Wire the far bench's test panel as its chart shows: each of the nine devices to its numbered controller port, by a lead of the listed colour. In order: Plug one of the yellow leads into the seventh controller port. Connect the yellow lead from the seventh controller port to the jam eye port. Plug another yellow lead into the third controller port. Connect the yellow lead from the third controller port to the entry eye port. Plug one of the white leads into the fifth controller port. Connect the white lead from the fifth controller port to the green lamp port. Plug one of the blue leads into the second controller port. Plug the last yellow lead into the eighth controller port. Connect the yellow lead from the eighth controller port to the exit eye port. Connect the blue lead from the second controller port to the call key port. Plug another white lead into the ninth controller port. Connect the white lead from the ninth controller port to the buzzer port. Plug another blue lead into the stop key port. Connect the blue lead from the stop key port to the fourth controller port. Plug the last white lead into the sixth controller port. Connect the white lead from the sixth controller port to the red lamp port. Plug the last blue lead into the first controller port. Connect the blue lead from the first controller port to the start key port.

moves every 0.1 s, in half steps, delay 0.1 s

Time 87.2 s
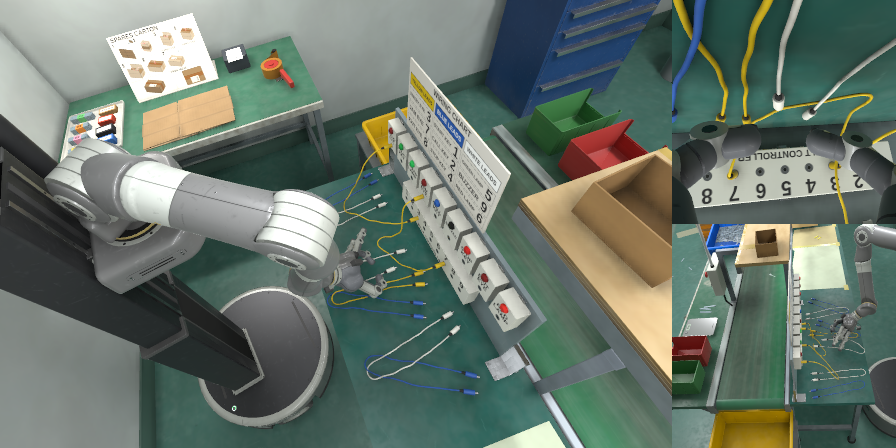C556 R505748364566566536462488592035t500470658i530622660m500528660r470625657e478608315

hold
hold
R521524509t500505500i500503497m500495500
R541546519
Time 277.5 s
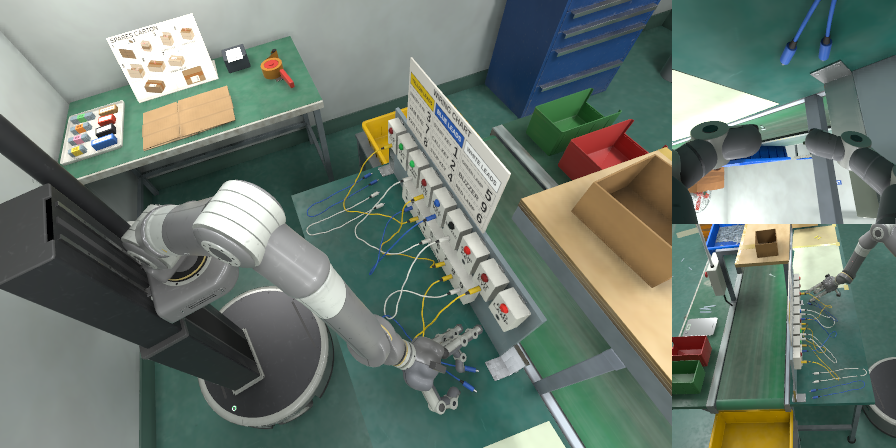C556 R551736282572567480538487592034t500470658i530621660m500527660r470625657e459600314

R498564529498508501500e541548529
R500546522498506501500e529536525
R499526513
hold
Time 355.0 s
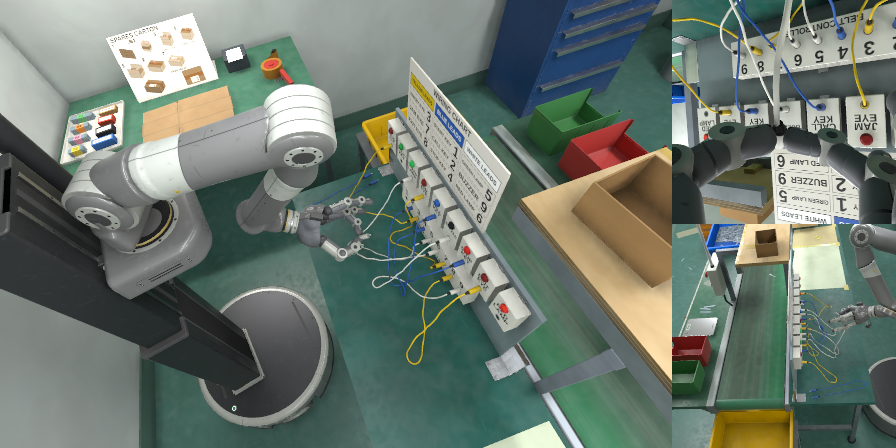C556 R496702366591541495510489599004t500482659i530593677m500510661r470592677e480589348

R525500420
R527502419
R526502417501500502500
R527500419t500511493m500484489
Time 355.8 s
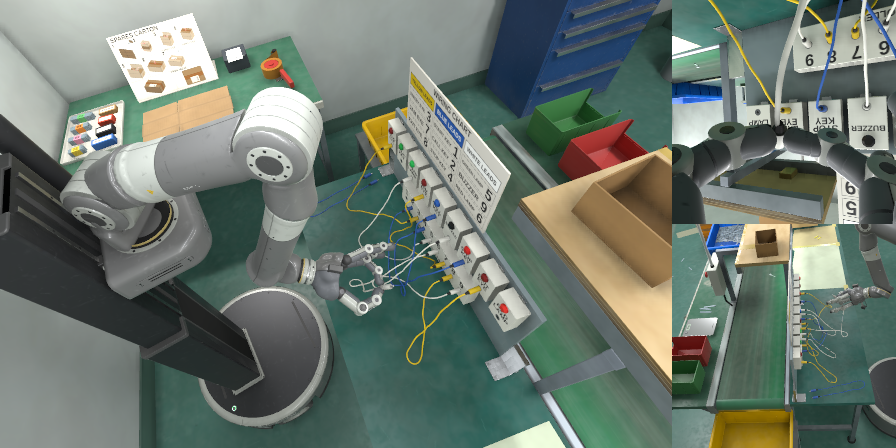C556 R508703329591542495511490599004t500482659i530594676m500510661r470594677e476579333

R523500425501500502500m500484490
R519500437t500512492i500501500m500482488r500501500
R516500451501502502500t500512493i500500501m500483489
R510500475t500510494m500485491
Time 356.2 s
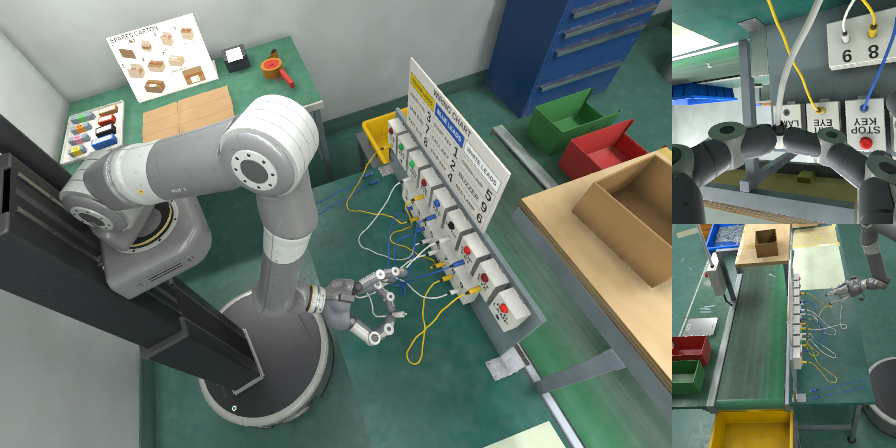C556 R514703313590543495510490599004t500482659i530593676m500509661r470593677e475578328

Ri500499500
R498500501i500500499
hold
hold
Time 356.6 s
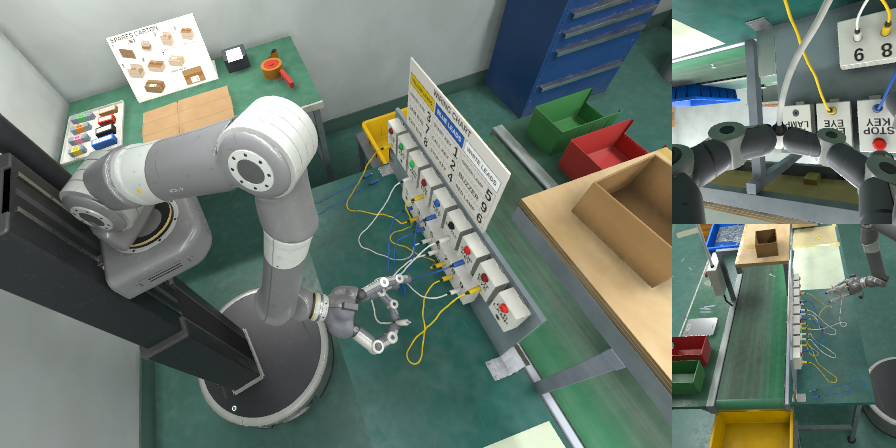C556 R515703310590543494511490599004t500482659i530593677m500509661r470594677e474578328

hold
R522504492500490504500
R546508480500480511500
R560510473501476513500t500512492i500501500m500482488
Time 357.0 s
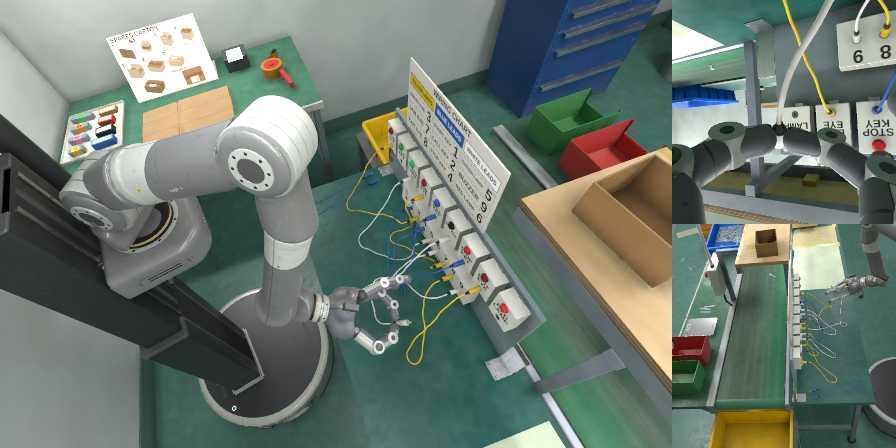C556 R515703310590544495510489599004t500482659i530594676m500509661r470594677e474578328

R566510471499474515500t500514491m500480486
R564510476496474519500t500516490m500477484
R562510483494474519500t500517489m500475482
R558510491494474519500t500519487m500472479
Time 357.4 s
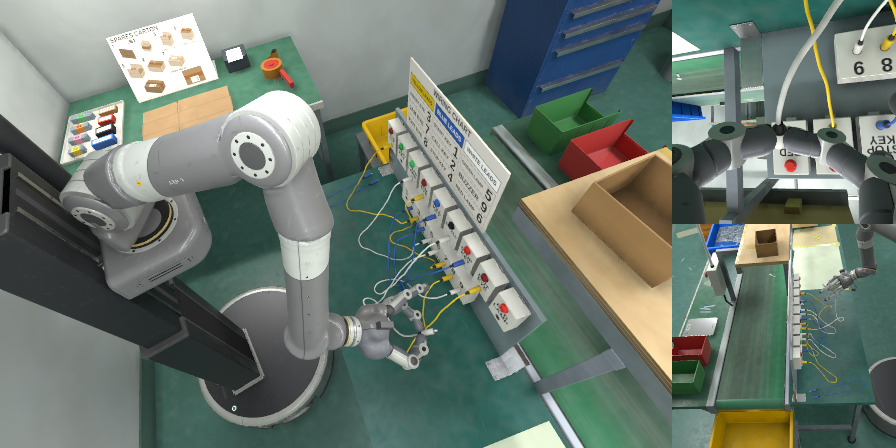C556 R530706304583554514490491599004t500482659i530595676m500509661r470594677e475578332

R555508494495476521500t500520487m500471478
R554506501493478522500
R556506507491480521500
R560506512492482518500
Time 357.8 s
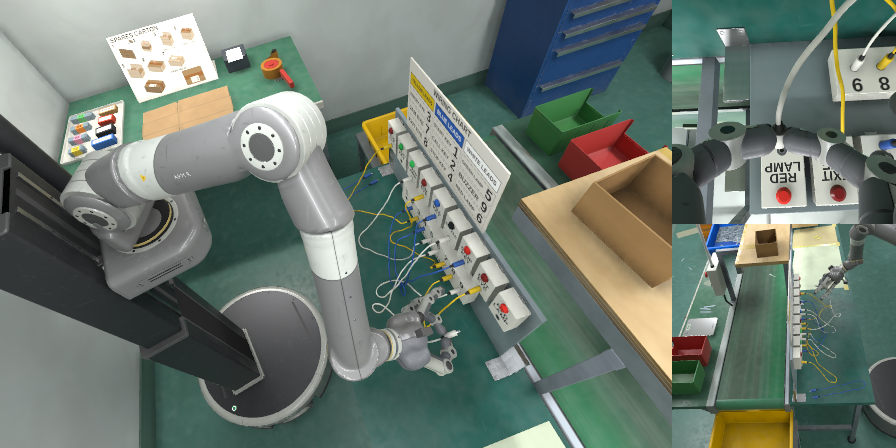C556 R543709303570566526472492596004t500482660i530595676m500509661r470594677e477581336

R561504513492488514500
R552500512497494508500
R537500514499498503500
R517500506t500517488i500498501m500475482r500499500
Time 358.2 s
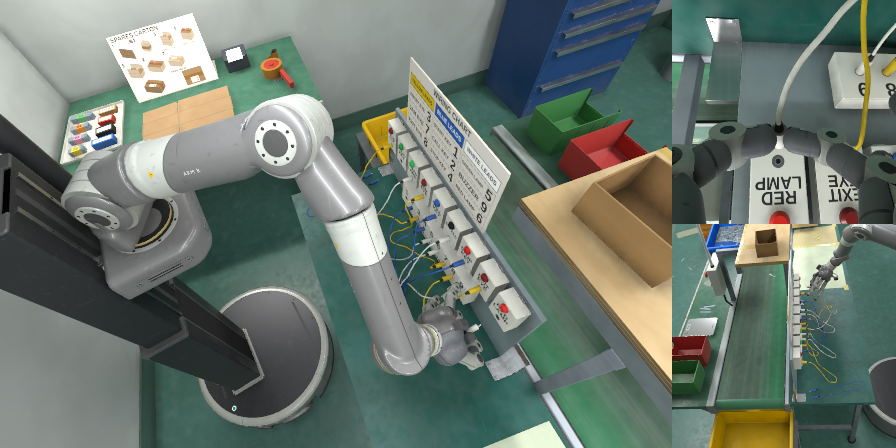C556 R556710305560574530463493593004t500482660i530595676m500509661r470594677e479585340

R505498502t500513491i500495502m500480487r500496501
Rt500510493m500485491
Ri500498501r500499500
Ri500502500r500502499
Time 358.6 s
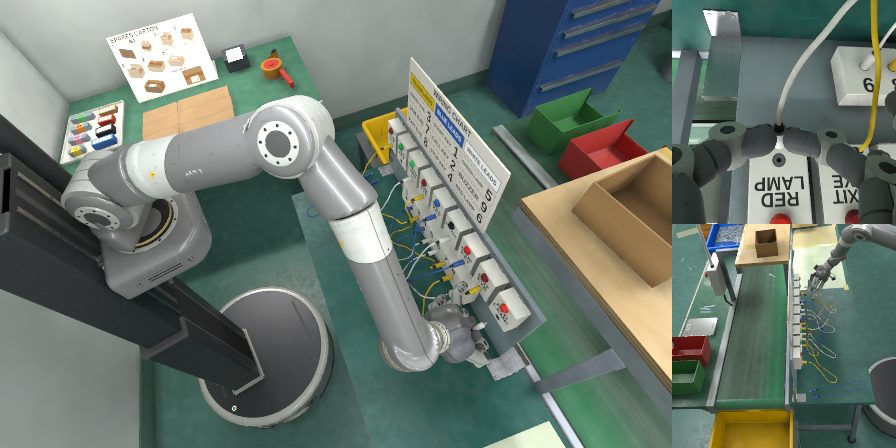C556 R558710306560575530463493593004t500482660i530591677m500509661r470591678e479586341

hold
R501498502
R510488505498498505500
R522480509495498510500i500501499r500502500
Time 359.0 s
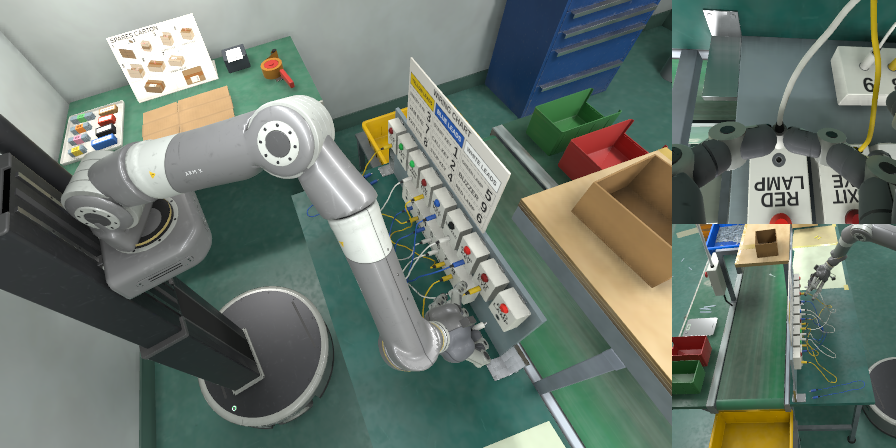C556 R558710306560574530463493593004t500482659i530593677m500509661r470592677e479586341

R524484508497498508500t500511493m500484489
R518494508t500510493m500485490
R512498504
R510498503
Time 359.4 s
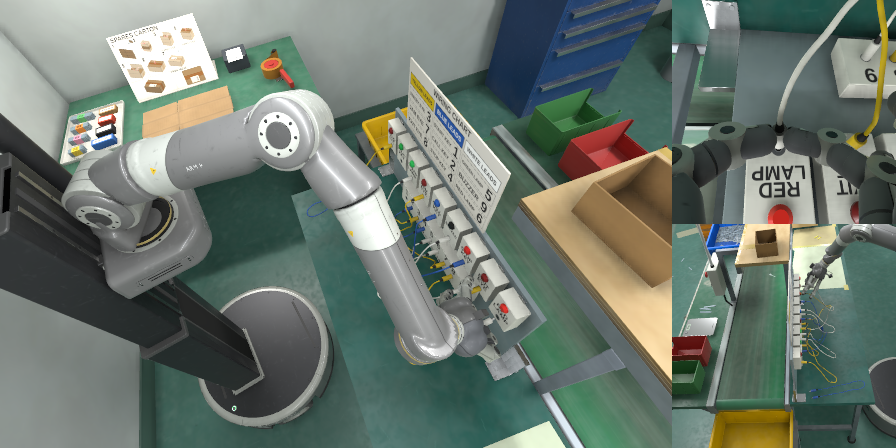C556 R563707308556578529462493592004t500482659i530594677m500510661r470595677e479585344

R508498503
R508500503501500497500
R505500502505502485500
R503500503511502472500t500512492m500482488
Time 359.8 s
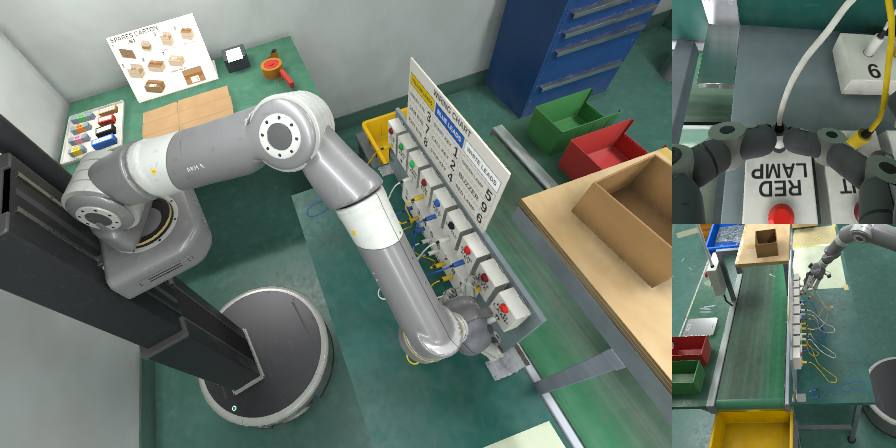C556 R564707308556578529462493592004t500482659i530594676m500510661r470594677e479586344

R501500502513504467500t500514491m500480486
R500498500513504467500t500515490m500477484
R500498500513504467500t500515491e499522453
R501500502514504465500t500515490
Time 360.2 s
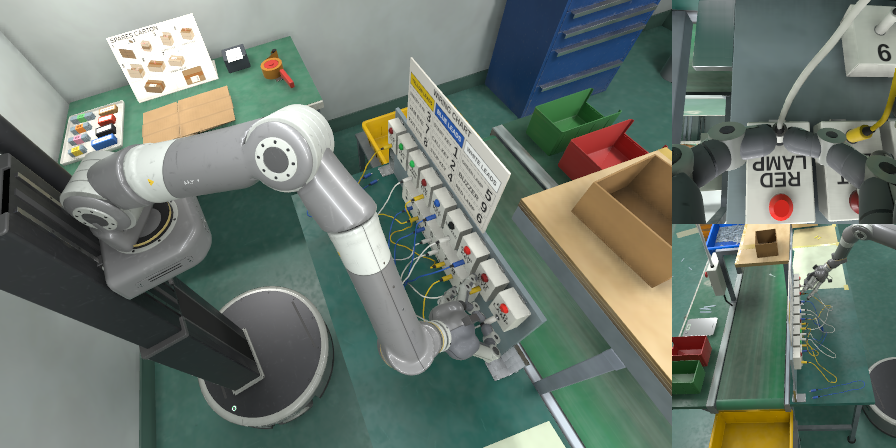C556 R564707309572560533463493593004t500482659i530594676m500510661r470594677e479587335

R501502502514504465500t500517489m500475482
R501500502513504465500r500499500
R501502502513504465500
R503502501511504468500t500519488m500472479
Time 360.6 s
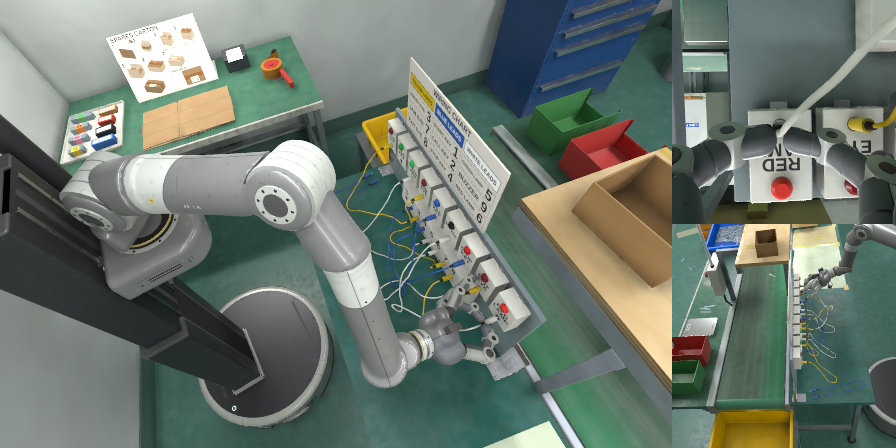C556 R564706309586536535465493593004t500482659i530594676m500510661r470594677e478594323

R505500502507502480500t500519487m500471478r500501499
R510500505t500520487
R514500508m500470478
R518500508
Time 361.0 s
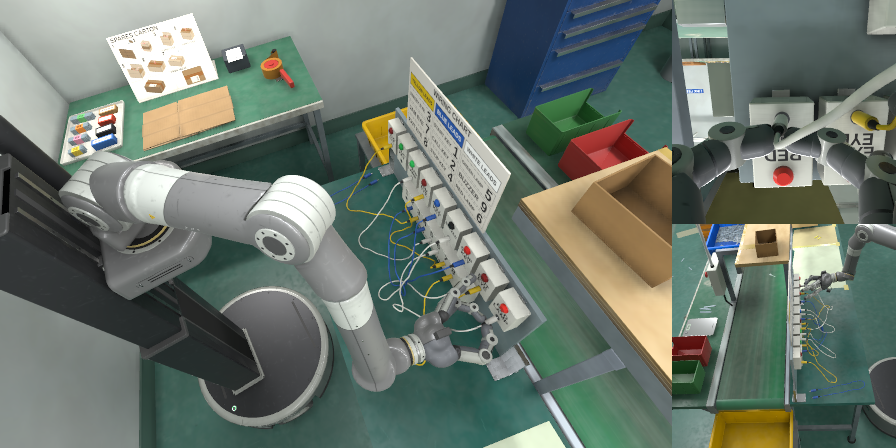C556 R564706309591521535466493594004t500482659i530594676m500510661r470594677e477601316

R521500509
R523498510
R524498512
R521498511
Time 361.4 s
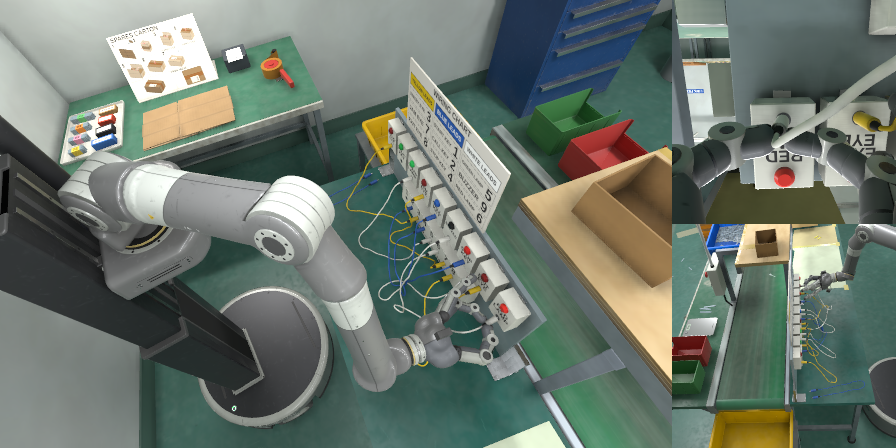C556 R565706308591521535466493594005t500482659i530594676m500510660r470594676e477602316

R517498511
R512498508
R509500507
R507500506
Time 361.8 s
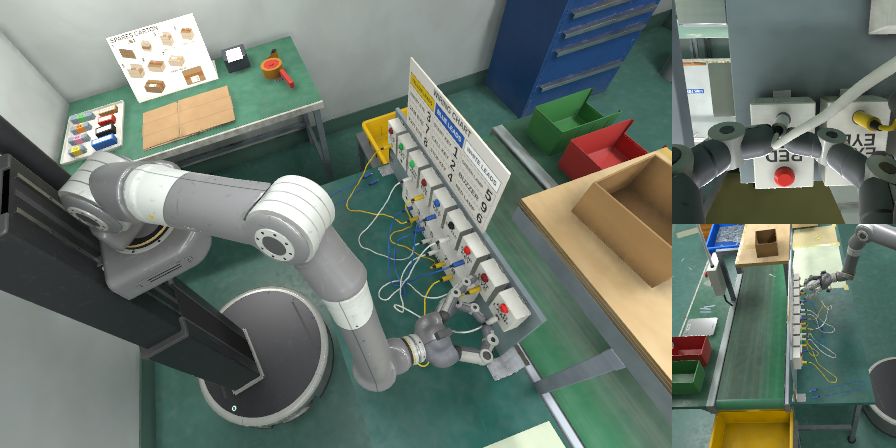C556 R565706308592521535466493594004t500482659i530594676m500509660r470594676e477601316

hold
hold
hold
hold
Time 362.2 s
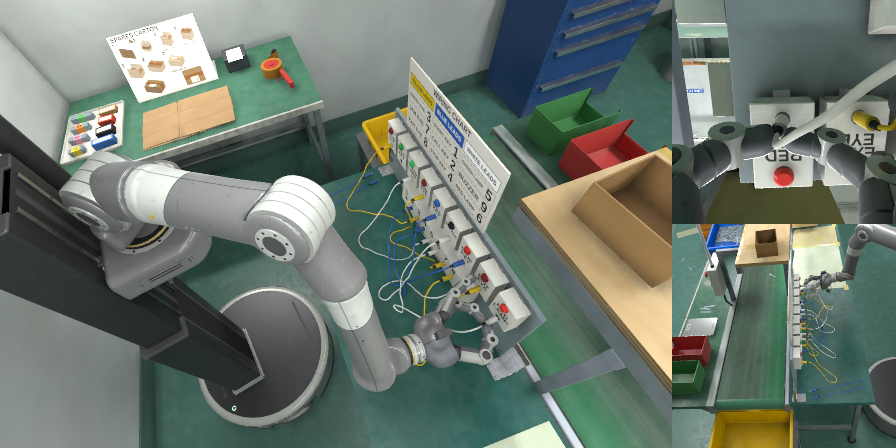C556 R565706308592521535466493594004t500482659i530594676m500509661r470594676e477601316

hold
hold
R503500507
R497500508
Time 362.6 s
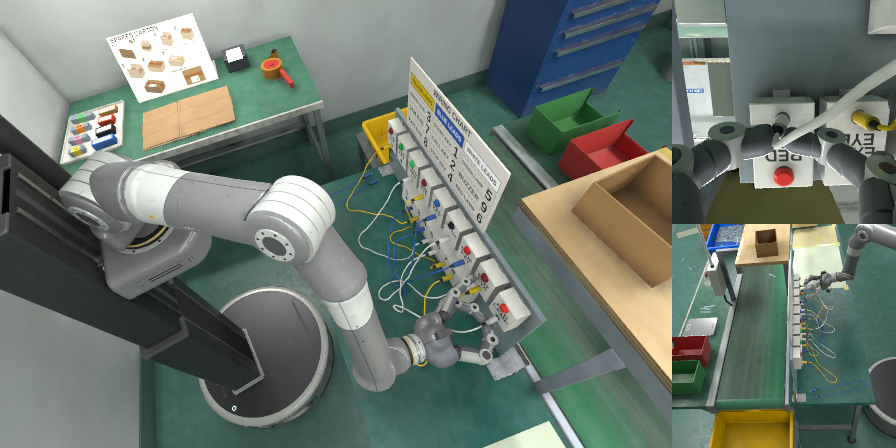C556 R565706308592520535466493594004t500482659i530594676m500509661r470594676e477601315

hold
R500500504500500500500
R504500505
R509500507
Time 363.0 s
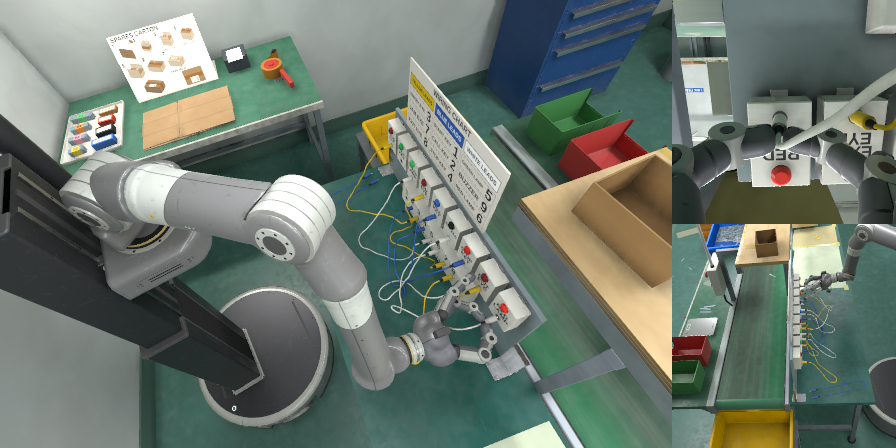C556 R564706309592520534466493594004t500482659i530594676m500509662r470594676e477601316

R514500508
R516500509
R521500511
R524500512
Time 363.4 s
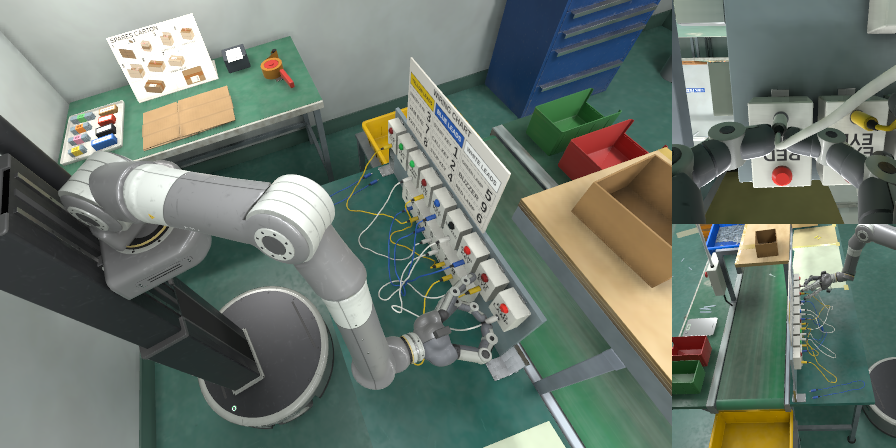C556 R565706309592520534467493594004t500482659i530594676m500509661r470594676e477601316

hold
hold
R511500507
R506500504
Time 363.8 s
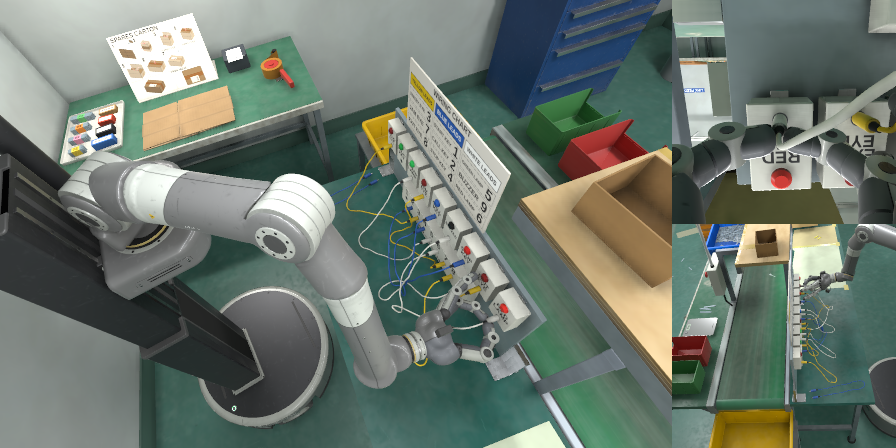C556 R566706309592520534467493594004t500482659i530594676m500510661r470594676e477601316

R503500503
R501500502
hold
hold
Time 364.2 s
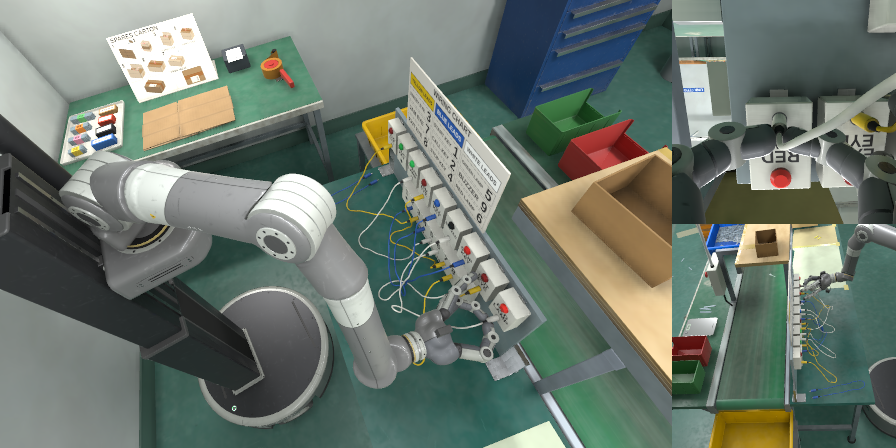C556 R565706310592520534466493594004t500482659i530594676m500509662r470594676e477601316

R504500505t500518489i500503499m500474480r500503499
R506500504t500507494i500514493m500490490r500515493
Rt500494498i500521488m500510497r500518490
R501498504499498503500t500488500i500516490m500518499r500521487
R492496501496498517500t500486501i500516489m500520500r500516489
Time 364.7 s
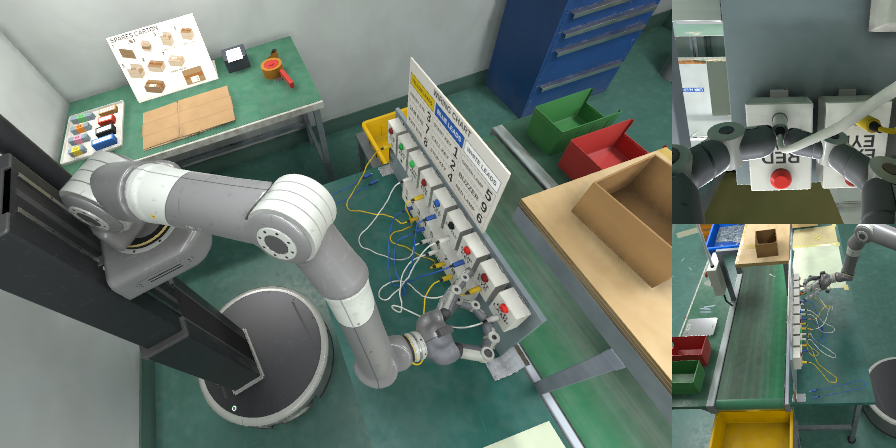C556 R566706310592520535466493594008t500481657i530609669m500512658r470609669e477601316

R481492494490500530500t500490501i500513490m500513501r500513490
R471486492487500535500t500496500m500505500
R460486485487500535500
R453484473491500527500m500499500r500502498
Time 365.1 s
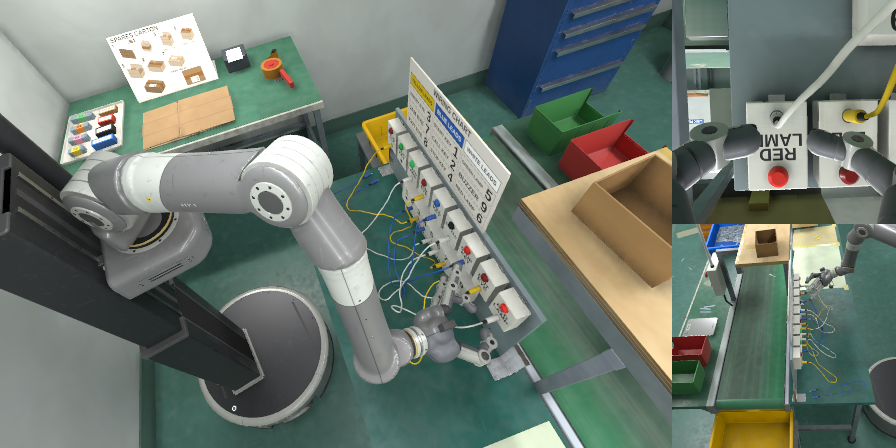C556 R561704309585541533467493594035t500470658i530624658m500528660r470623658e477591324

R449484462498500518500t500501500
R435482454502500516500e486466492
R419480456500500517500
R408482483498498518500
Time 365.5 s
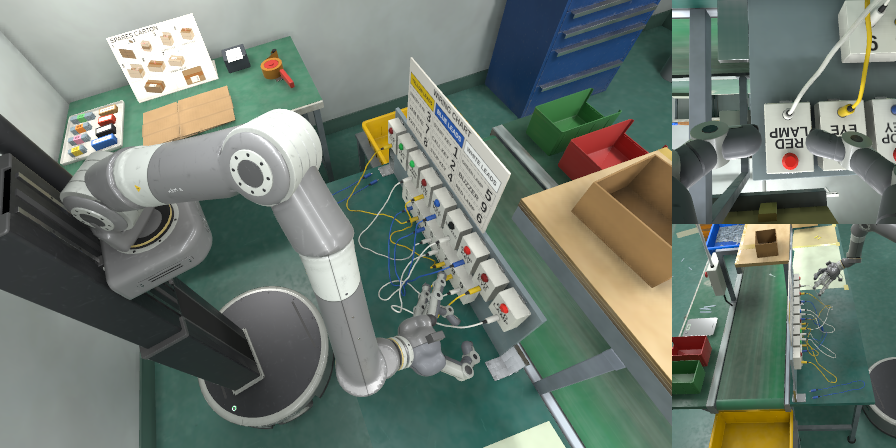C556 R548700300578553532468490594034t500470658i530624658m500527660r470625657e475580326

R404486513496498519500
R410490540496498519500
R419494563497498514500
R434498580497498510500
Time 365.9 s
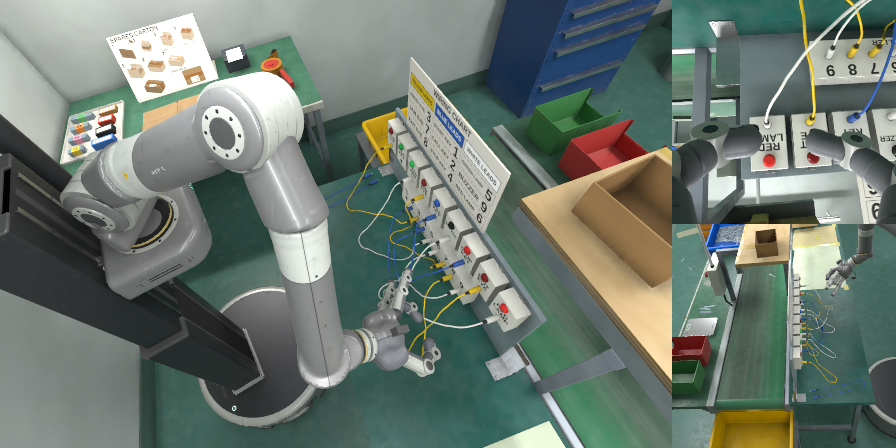C556 R528697304571563531469489594033t500470658i530624658m500527660r470625657e471569331

R447502591498498507500e490472559
R458504597e493478560
R463502600
R465502599
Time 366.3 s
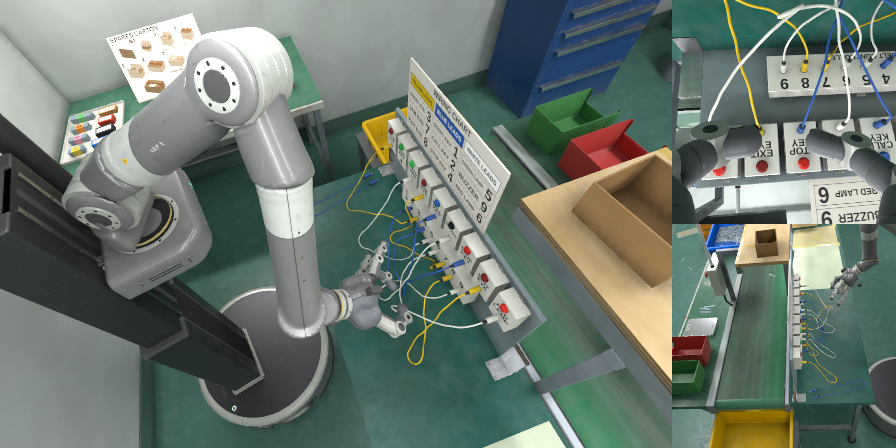C556 R516698325568566531469489594033t500470658i530624658m500527660r470625657e468562343

R465504599
R465504601
R467502600
R467502598
